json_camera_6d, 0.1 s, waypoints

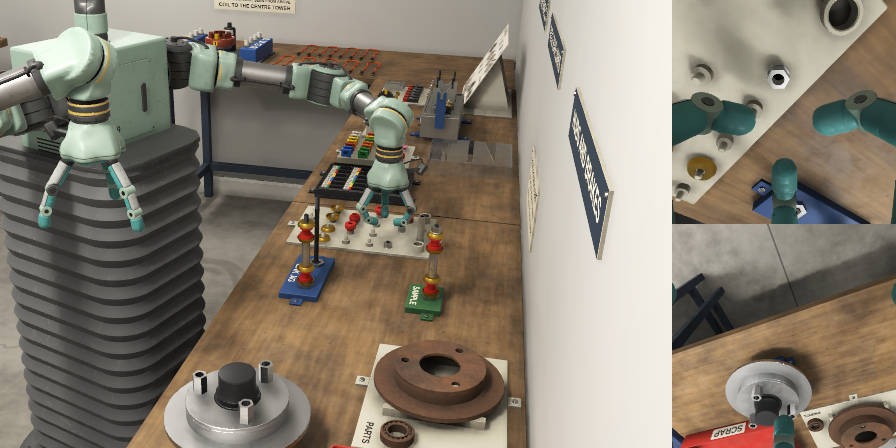R -370 -20 1235, -3 92 40, 88 -17 44, 142, tips 0 -82 147, 71 41 147, -71 41 147. L 110 -4 1770, -3 91 40, 85 24 -47, 41, tips 0 29 132, 25 -14 133, -25 -14 132. Base. Camera 776, 3 -91 -40
{"right": {"position": [-0.370, -0.020, 1.235], "rotation": [-0.468, -0.367, 0.804, 0.883, -0.167, 0.438], "gripper": 0.142, "thumb": [0.000, -0.082, 0.147], "index": [0.071, 0.041, 0.147], "middle": [-0.071, 0.041, 0.147]}, "left": {"position": [0.110, -0.004, 1.770], "rotation": [0.521, -0.330, 0.787, 0.853, 0.235, -0.466], "gripper": 0.041, "thumb": [0.000, 0.029, 0.132], "index": [0.025, -0.014, 0.133], "middle": [-0.025, -0.014, 0.132]}, "base": [0.000, 0.000, 0.000]}

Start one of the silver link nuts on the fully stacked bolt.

{"right": {"position": [-0.370, -0.020, 1.235], "rotation": [-0.468, -0.365, 0.805, 0.884, -0.167, 0.437], "gripper": 0.142, "thumb": [0.000, -0.082, 0.147], "index": [0.071, 0.041, 0.147], "middle": [-0.071, 0.041, 0.147]}, "left": {"position": [0.121, 0.024, 1.796], "rotation": [0.521, -0.334, 0.786, 0.853, 0.231, -0.468], "gripper": 0.041, "thumb": [0.000, 0.028, 0.132], "index": [0.024, -0.014, 0.132], "middle": [-0.025, -0.014, 0.132]}, "base": [0.000, 0.001, 0.000]}
